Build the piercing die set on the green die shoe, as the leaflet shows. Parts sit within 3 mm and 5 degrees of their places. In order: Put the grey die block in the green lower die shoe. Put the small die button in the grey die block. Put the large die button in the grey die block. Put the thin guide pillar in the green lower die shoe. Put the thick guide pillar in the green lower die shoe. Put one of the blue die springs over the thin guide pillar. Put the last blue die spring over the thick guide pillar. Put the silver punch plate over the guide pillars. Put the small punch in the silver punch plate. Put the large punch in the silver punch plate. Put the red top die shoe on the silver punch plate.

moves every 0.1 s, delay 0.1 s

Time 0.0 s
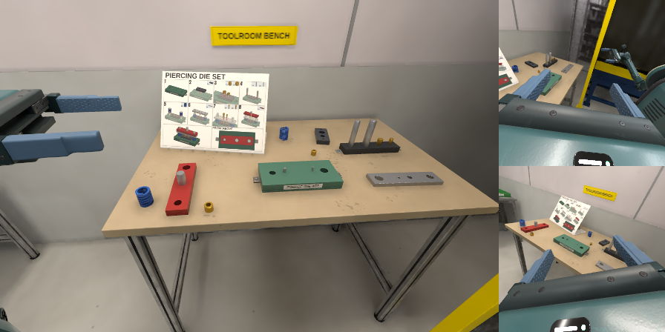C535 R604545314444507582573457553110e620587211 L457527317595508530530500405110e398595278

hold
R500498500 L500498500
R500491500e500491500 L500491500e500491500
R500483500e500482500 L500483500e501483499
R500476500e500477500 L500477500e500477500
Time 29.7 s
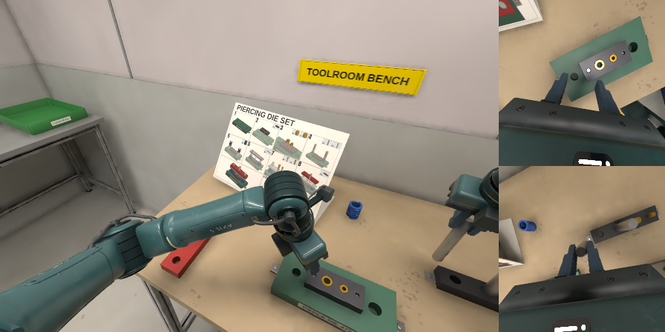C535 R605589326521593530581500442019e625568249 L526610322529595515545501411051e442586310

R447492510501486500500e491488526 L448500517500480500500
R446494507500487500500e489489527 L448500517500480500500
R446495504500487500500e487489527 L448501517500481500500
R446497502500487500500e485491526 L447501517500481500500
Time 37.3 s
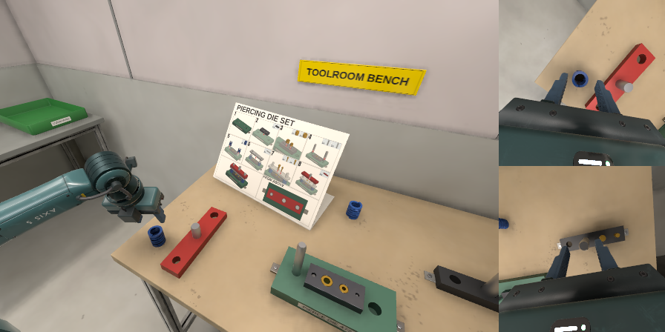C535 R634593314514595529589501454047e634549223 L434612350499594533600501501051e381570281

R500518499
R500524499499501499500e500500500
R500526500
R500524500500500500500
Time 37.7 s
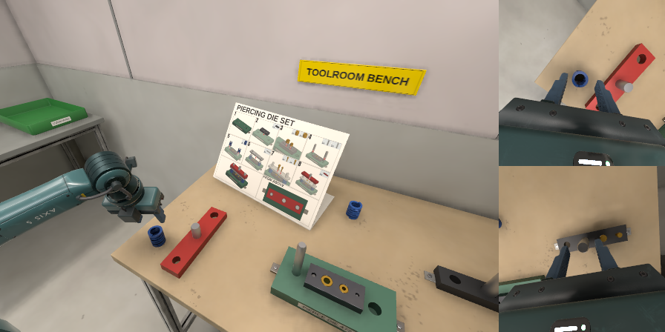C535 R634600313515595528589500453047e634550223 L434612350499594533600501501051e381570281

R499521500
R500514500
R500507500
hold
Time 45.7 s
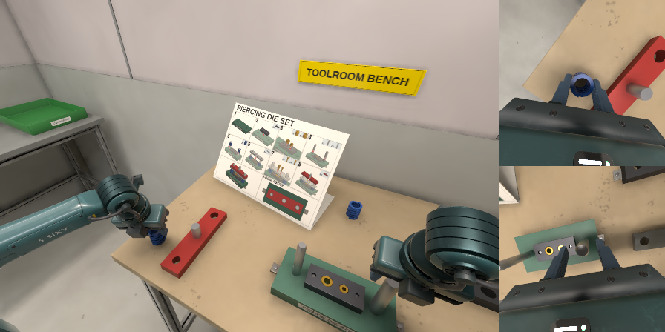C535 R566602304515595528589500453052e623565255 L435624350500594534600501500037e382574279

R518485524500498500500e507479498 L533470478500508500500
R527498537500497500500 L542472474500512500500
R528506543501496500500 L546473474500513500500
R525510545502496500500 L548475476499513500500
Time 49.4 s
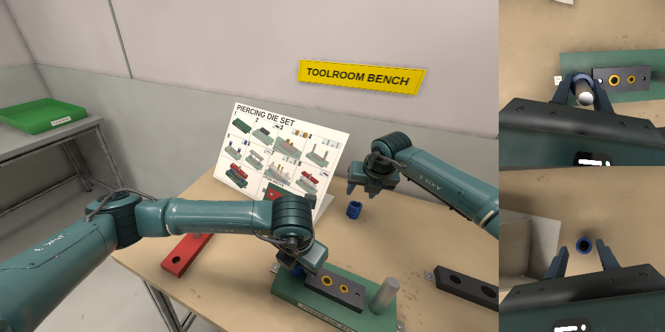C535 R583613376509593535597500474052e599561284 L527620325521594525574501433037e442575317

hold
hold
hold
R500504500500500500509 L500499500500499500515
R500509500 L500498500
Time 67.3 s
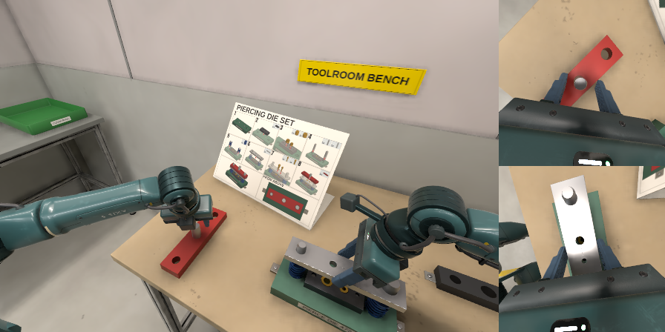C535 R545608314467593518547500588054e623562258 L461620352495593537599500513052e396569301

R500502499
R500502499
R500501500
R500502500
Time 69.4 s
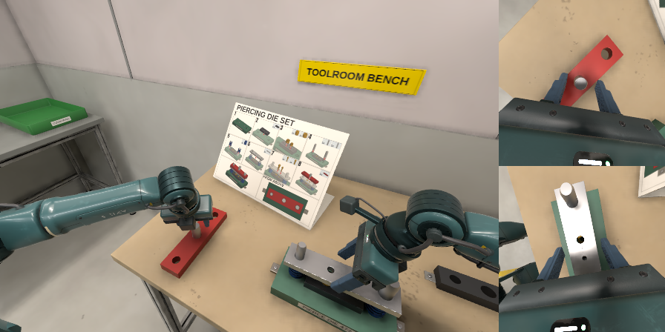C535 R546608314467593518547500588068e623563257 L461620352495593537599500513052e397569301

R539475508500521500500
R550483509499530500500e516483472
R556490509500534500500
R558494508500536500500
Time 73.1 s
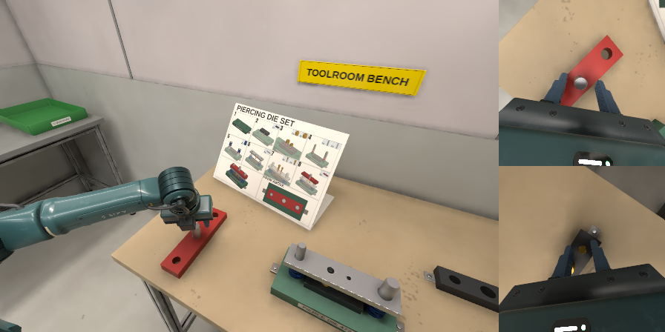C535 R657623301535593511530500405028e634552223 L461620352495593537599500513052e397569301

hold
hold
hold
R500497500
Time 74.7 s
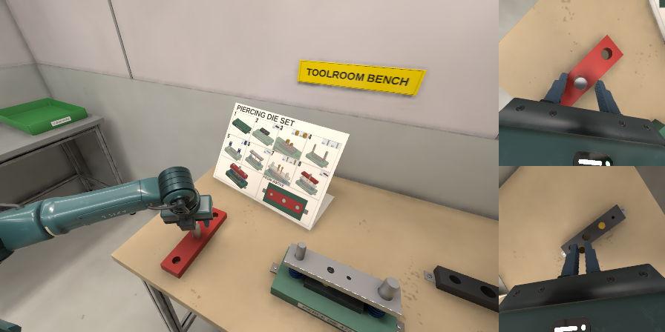C535 R627596312529593524564500424012e634549227 L461620352495593537599500513052e397569301

R447494510500480501500
R447495509500480501500
R447497507500480500500
R446498504500480500500
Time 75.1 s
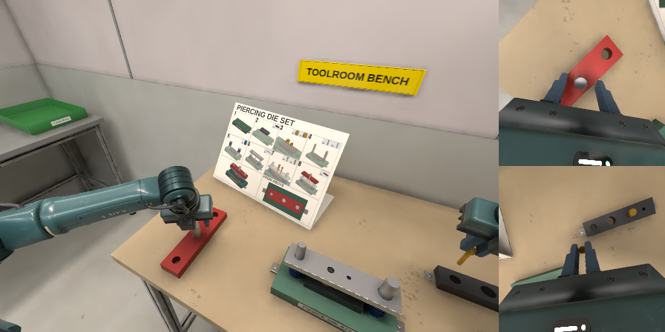C535 R605594317520593531584500446012e633551235 L461620352495593537599500513052e397569301

R446498502500480500500
R446499500500480500500
R446500497499481500500
R446501495499480500500e489503528
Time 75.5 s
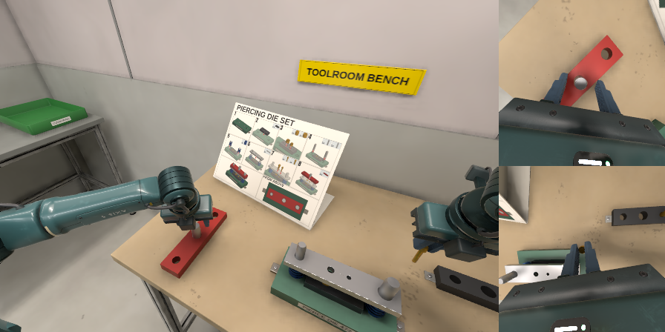C535 R581593317511593536596499473012e630554245 L461620352495593537599500513052e397569301

R446502494500480501500
R449504492500483501500
R454506491500487500500
R465506493500492500500
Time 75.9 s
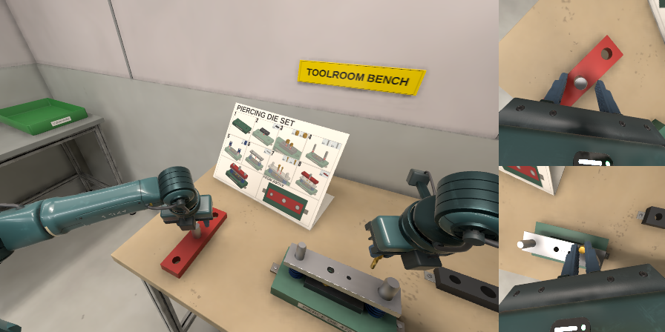C535 R559595314501593537600499499012e625556257 L461620352495593537599500513052e397569301

R479506495
R490505497500499501500
R496503499
hold
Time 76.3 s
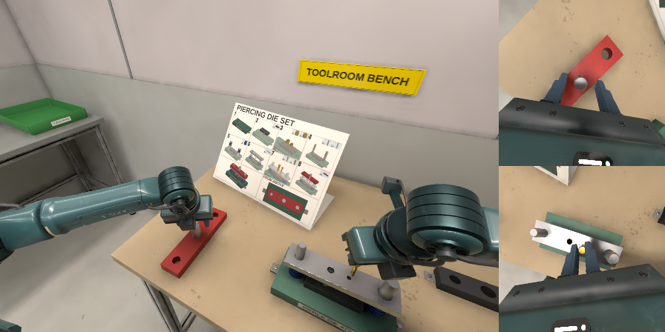C535 R551597312499593537600500504012e620559264 L461620352495593537599500513052e397569301

R500501500
hold
hold
hold
hold
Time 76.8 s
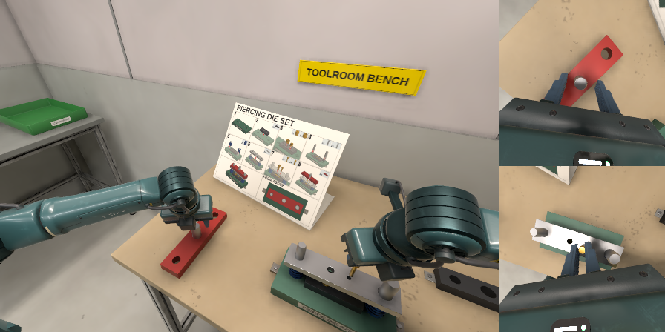C535 R551597312499593537600500504012e620559264 L461620352495593537599500513052e397569301

hold
R500501500
R499503500
R499505500
R499505501
R500504501
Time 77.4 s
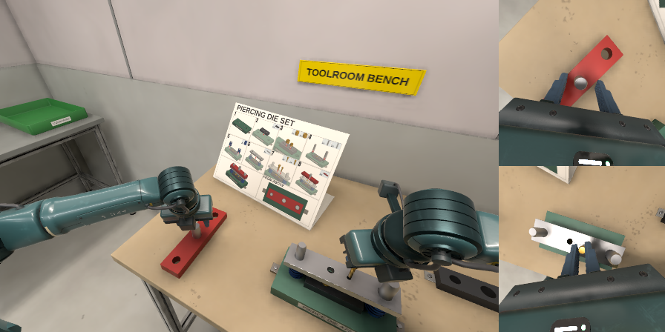C535 R551599312499593537600500504012e620560264 L461620352495593537599500513052e397569301

R500504500
R500503499
R500503500
R500504500
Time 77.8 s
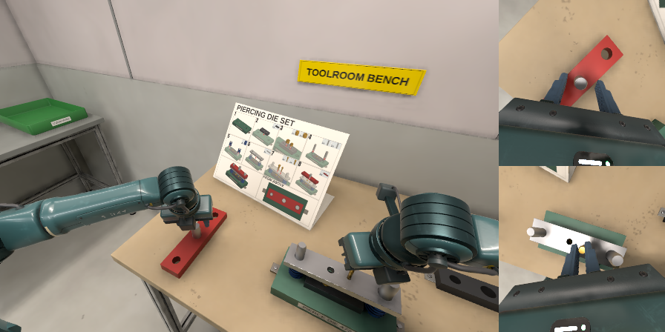C535 R550600312499593537600500504012e620561263 L461620352495593537599500513052e397569301

R500505500
R500506500
R500506500
R500505500
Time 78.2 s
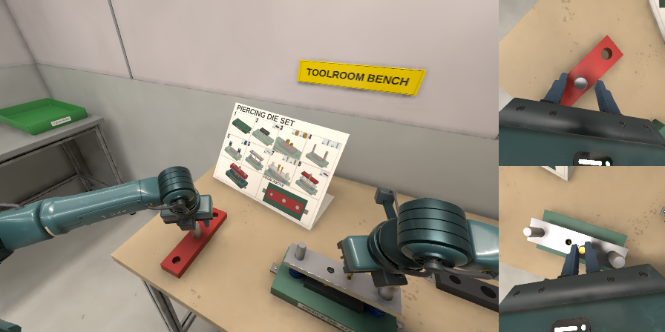C535 R551603312499593537600500504012e620562263 L461620352495593537599500513052e397569301

R500505500
R500506500
R500506500
R500506500
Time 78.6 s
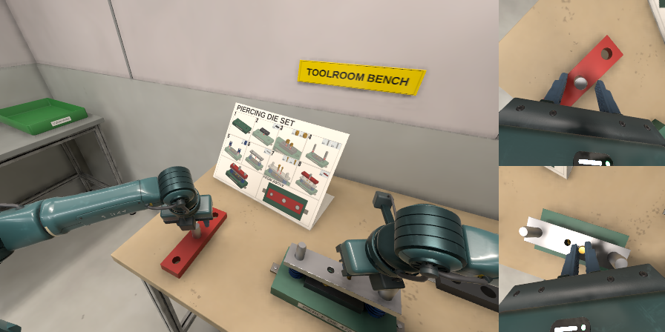C535 R551605312499593537600500504012e620563263 L461620352495593537599500513052e397569301

R500505500
R500505500
R500506500
R500506500
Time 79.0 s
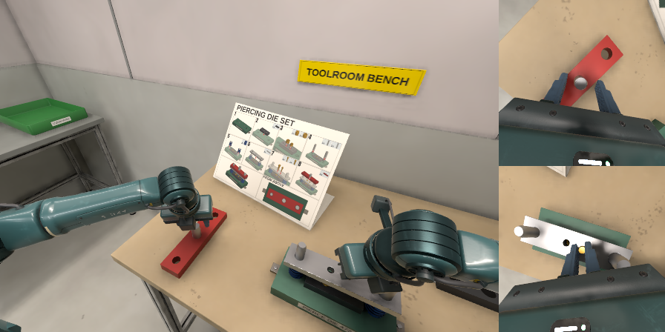C535 R551607312499593537600500504012e620564262 L461620352495593537599500513052e397569301

R500506500
R500506500
R500505500
R500503500
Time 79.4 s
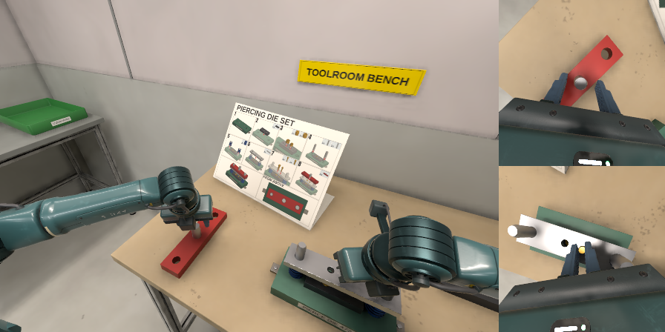C535 R551610312499593537600500504012e620565262 L461620352495593537599500513052e397569301

R500500500
hold
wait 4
R500500500500500500530
R500499500
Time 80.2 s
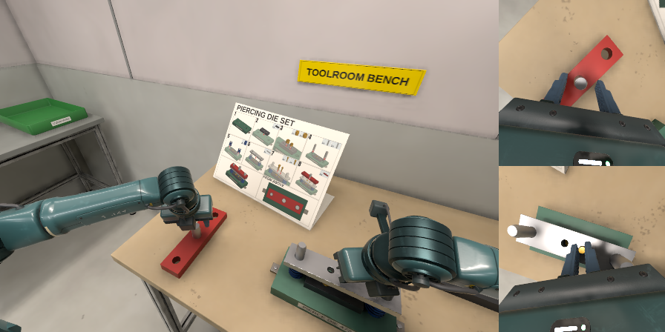C535 R551610312499593537600500504012e620565261 L461620352495593537599500513052e397569301

R500498500
R500497500
R500496500
R500494500
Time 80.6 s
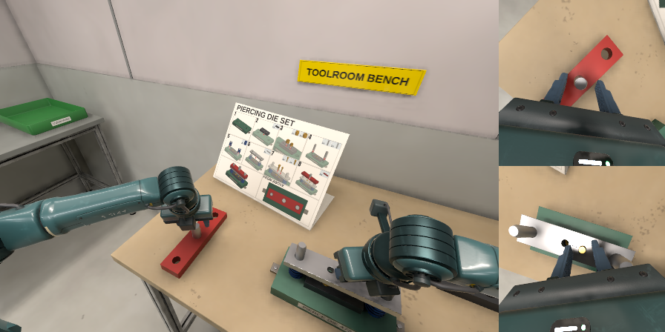C535 R551609312499593537600500504040e620565262 L461620352495593537599500513052e397569301

R500490500
R501485500
R510479503500502500500
R523475507500504499500
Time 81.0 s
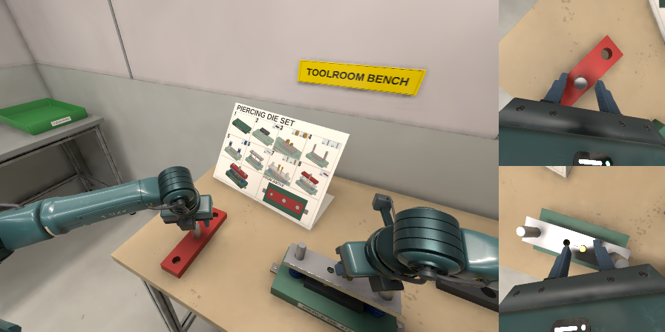C535 R551605312499593537600500504042e620563262 L461620352495593537599500513052e397569301

R537480511500508500500
R548489512500511500500
R554497511500513500500
R554501509500514500500
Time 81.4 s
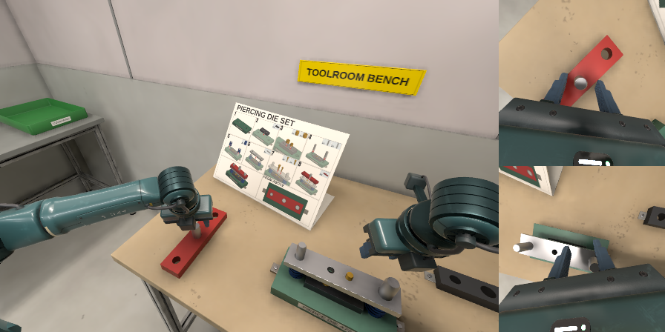C535 R565597316503593537600500493042e625558255 L461620352495593537599500513052e397569301

R554504506500514500500
R555506504500514500500
R555508501500514499500
R554509499500514499500
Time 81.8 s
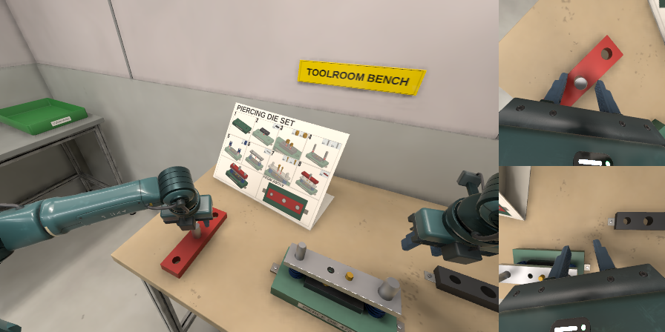C535 R588598319510593535596500473042e631555242 L461620352495593537599500513052e397569301

R554510496500513500500
R553511494500513500500
R553512491500514500500
R552512489500514500500
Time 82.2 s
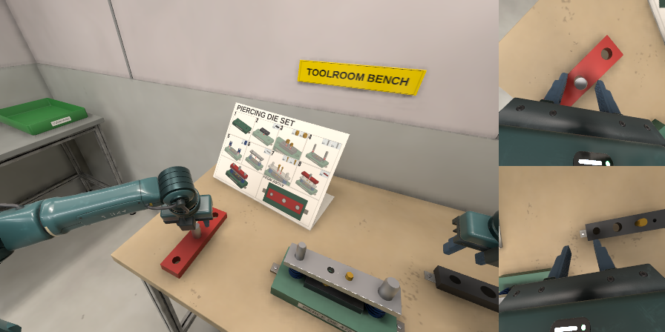C535 R611602318517593532589500455042e633553232 L461620352495593537599500513052e397569301

R552512486500514499500
R550512485500513499500
R546512484500510500500
R540511485500508500500
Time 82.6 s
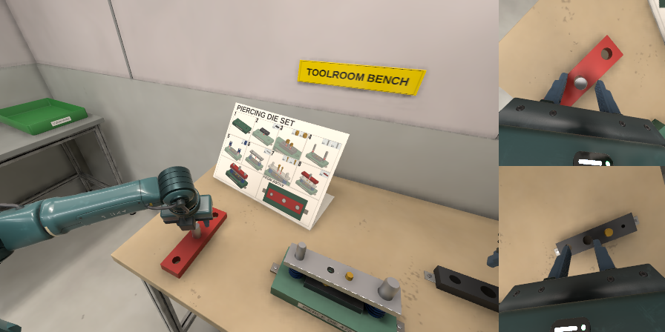C535 R634608312523593528578499438042e634551223 L461620352495593537599500513052e397569301

R529508488
R517505492
R508502496
hold
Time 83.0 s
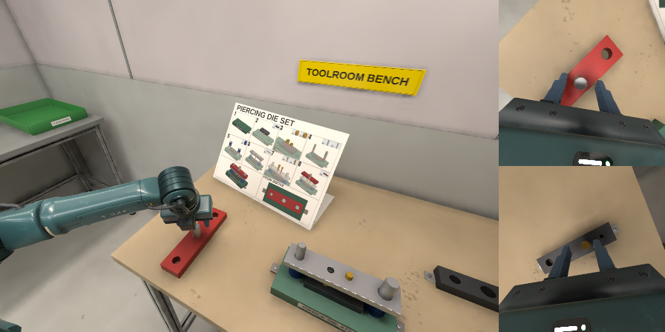C535 R646611307525593526573499432042e634549218 L461620352495593537599500513052e397569301

hold
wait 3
R500501501
hold
hold
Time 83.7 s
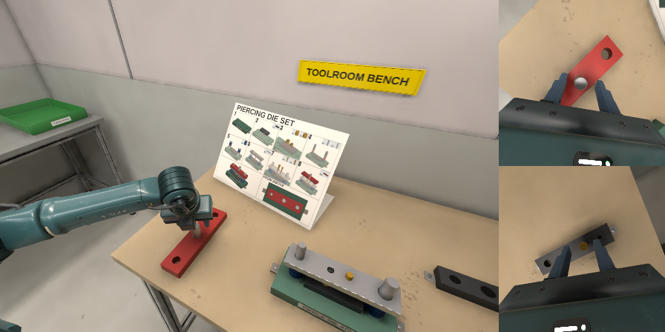C535 R647611307525593526574499432042e634549218 L461620352495593537599500513052e397569301

R500500500
hold
R500501500
R500505500
R500511500501501500500
R499520500
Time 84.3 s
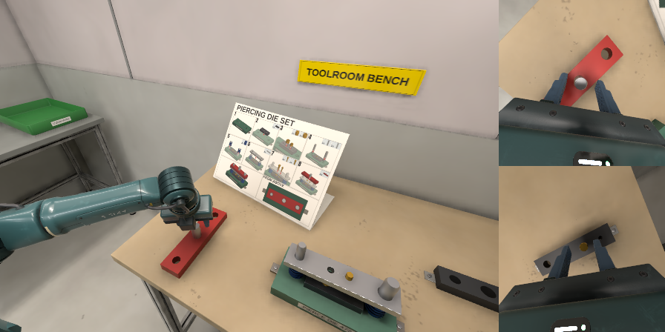C535 R647613307525593526573499432042e634549218 L461620352495593537599500513052e397569301

R499525500
R500522500
R500515500
R500508499e500499501
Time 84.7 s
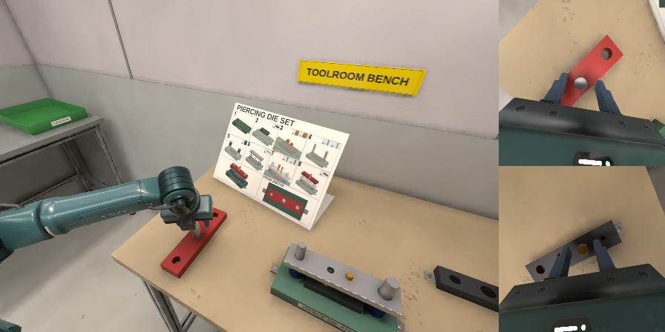C535 R647622307525593527573500432042e634551220 L461620352495593537599500513052e397569301

Re500498500
hold
hold
R500500501500500500460
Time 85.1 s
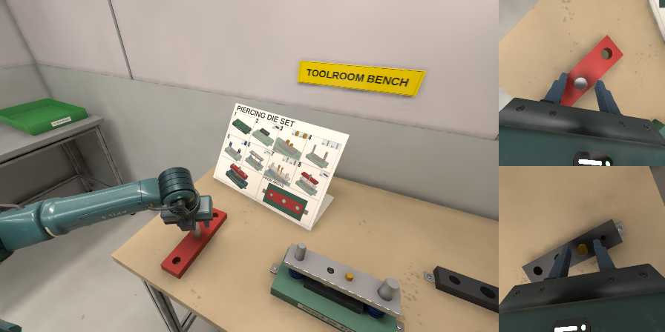C535 R647624307526593527573500432042e634552220 L461620352495593537599500513052e397569301

R500500501500500500460
R500500500500500500460
hold
hold
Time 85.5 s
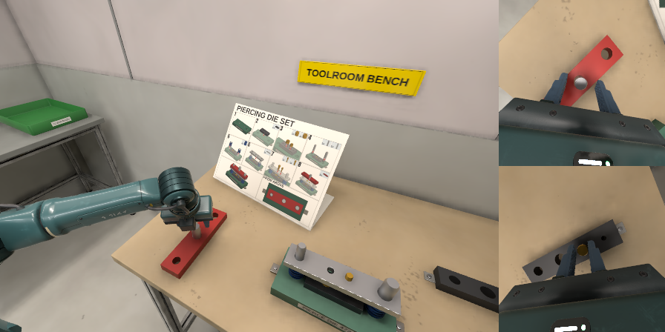C535 R647624307526593527573500432020e634552220 L461620352495593537599500513052e397569301

hold
R500499500
R500493500
R500485500
R500474500
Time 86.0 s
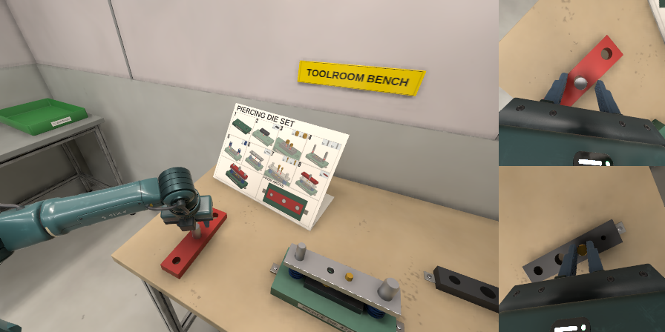C535 R647623307525593527573500432019e634551220 L461620352495593537599500513052e397569301

R497467502500499500500
R484465508500495500500
R468467514500491500500
R455474518500485500500
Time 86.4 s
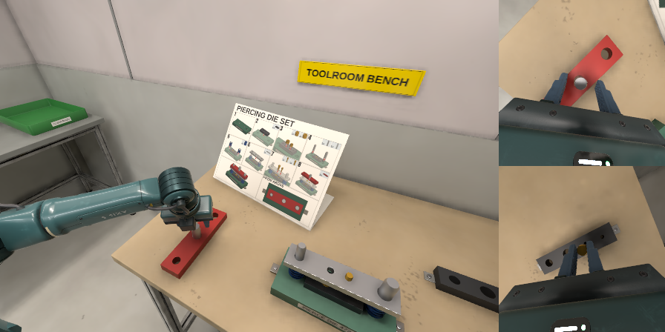C535 R644610308525593528575500434019e634549219 L461620352495593537599500513052e397569301

R450480519500481500500
R447484518500479500500e500502518
R445486517500478500500
R444488514500477501500
